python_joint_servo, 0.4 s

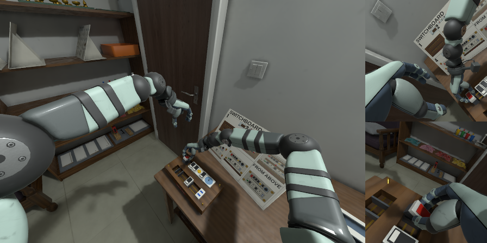R joints 106 47 53 91 20 -18 -52, 553 -162 848, -22 42 -88, 90 43 -3, 19, tips 13 25 104, 20 56 106, 5 57 105, -8 34 53. L joints 140 -8 42 63 3 -48 -35, 536 -127 1115, 0 0 -100, -43 90 -1, 54, tips 12 -6 105, 20 -73 105, 5 -72 106, -8 -34 55. Torso joints 664. Base. Camera 140 -25 1414, 78 -21 -59, -26 -97 0
right.servo_j([1.853, 0.827, 0.926, 1.588, 0.350, -0.323, -0.902])
right.gripper.move(0.019)
right.move_thumb(0.013, 0.025, 0.104)
right.move_index(0.020, 0.056, 0.106)
right.move_middle(0.005, 0.057, 0.105)
right.move_ring(-0.008, 0.034, 0.053)
left.servo_j([2.452, -0.135, 0.741, 1.100, 0.048, -0.846, -0.609])
left.gripper.move(0.054)
left.move_thumb(0.012, -0.006, 0.105)
left.move_index(0.020, -0.073, 0.105)
left.move_middle(0.005, -0.072, 0.106)
left.move_ring(-0.008, -0.034, 0.055)
torso.move(0.664)
base.move(0.000, 0.000, 0.000)

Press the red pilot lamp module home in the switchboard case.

right.servo_j([1.854, 0.828, 0.926, 1.591, 0.351, -0.320, -0.900])
right.gripper.move(0.004)
right.move_thumb(0.015, 0.045, 0.097)
right.move_index(0.018, 0.043, 0.102)
right.move_middle(0.005, 0.045, 0.100)
right.move_ring(-0.008, 0.034, 0.051)
left.move_thumb(0.013, -0.007, 0.105)
